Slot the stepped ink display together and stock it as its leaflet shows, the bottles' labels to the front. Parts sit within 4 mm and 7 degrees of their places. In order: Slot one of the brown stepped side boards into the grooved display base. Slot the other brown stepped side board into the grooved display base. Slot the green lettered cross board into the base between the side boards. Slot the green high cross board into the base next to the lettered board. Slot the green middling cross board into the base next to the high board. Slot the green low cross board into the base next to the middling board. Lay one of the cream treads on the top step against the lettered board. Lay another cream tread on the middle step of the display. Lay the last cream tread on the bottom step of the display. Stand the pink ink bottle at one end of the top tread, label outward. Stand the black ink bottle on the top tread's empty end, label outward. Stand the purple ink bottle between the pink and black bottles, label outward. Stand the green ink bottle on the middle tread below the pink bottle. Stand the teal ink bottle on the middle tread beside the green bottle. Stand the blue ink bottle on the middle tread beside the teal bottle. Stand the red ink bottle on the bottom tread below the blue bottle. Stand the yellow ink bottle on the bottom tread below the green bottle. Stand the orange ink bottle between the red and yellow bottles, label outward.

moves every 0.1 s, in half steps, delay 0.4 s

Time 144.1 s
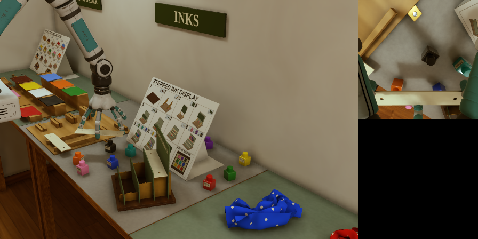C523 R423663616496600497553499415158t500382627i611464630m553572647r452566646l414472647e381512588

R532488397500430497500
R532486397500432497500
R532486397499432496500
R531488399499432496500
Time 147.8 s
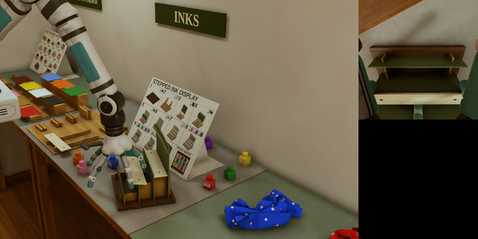C523 R451669536504600501563496577158t500381627i612464629m553572647r449569647l415472646e396520546

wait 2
R497484500500500503500
R494468499499500506500m500500501r500500501
R485462497499500506500
R471464493498500504500
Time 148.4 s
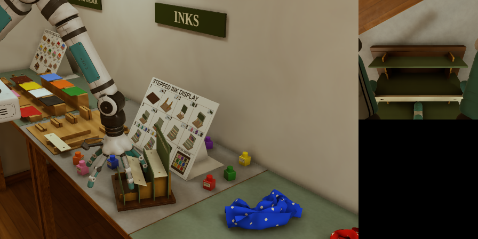C523 R451669536504600501563496577158t500381627i612464629m553573646r447572646l415473647e396520546

R453472487m500499500
R438482484
R438494484
R451506488
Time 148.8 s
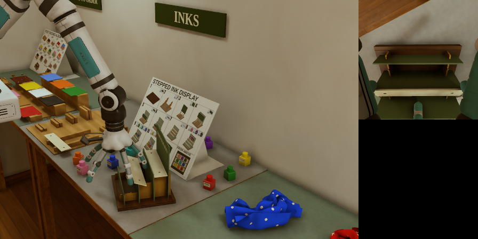C523 R450664535501600501563499577158t500381627i612464629m553574647r447573646l415472647e393517547

R475518495
R498524501
R514516504
R522504505
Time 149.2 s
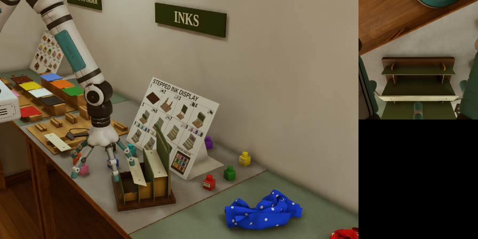C523 R439660532501600500563499577158t500381627i612464629m553572647r447572647l415472647e386511546

R519500505
R514498504
R511498504
R510496502
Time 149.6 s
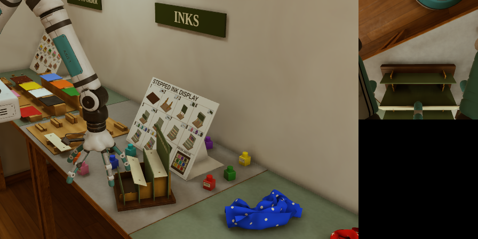C523 R437664532500600500563500577158t500381627i612464629m553572647r447572647l415472647e388513545

R504492502
R498484501
R498480501
R501480502
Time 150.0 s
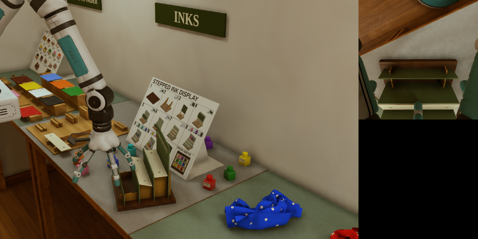C523 R441664533500600500563500577158t500381627i612464629m553572647r447572647l415472647e390514545

R500488500
hold
R499498498
hold
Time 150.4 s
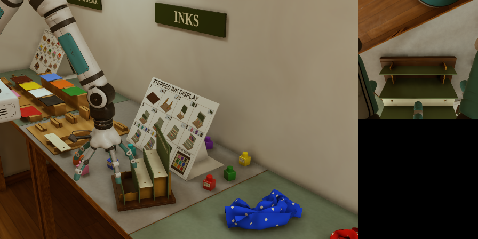C523 R442661533500600500563500577158t500381627i612464629m553572647r447572647l415472647e388513546

hold
hold
Rr498504498
hold
hold
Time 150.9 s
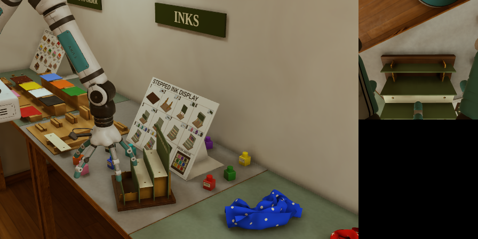C523 R442660533500600500563500577158t500381627i612464629m553572647r447572647l415472647e387512546

Rr499501499
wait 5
R494488508500506500500
R488478517500514500500
R478480533498528501500
R470490548500538503500
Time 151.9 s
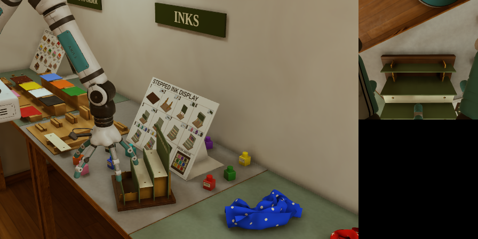C523 R442660533500600500563500577158t500381627i612464629m553572647r445576645l415472647e387512546

R466500556498544501500
R464506558498546501500
R461508563500550500500
R456510569500556500500
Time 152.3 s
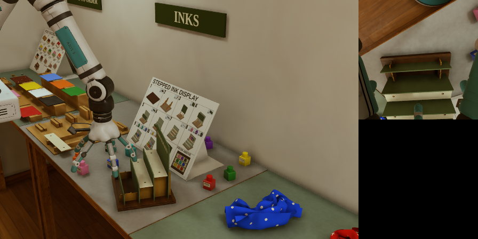C523 R440657537500600500572500569158t500381627i612464629m553572647r445576645l414472647e385509549

R451512579498564501500
R447514587498572501500
R447514590498572501500
R447514587497572500500
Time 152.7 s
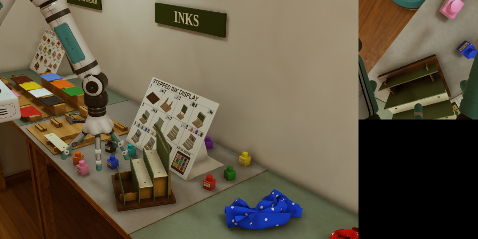C523 R432658550499600499591501541158t500381627i612464629m553572647r445576645l414472647e382507555

R446516586497572500500
R446516586498570501500
R449514586498570501500
R449514586497570500500
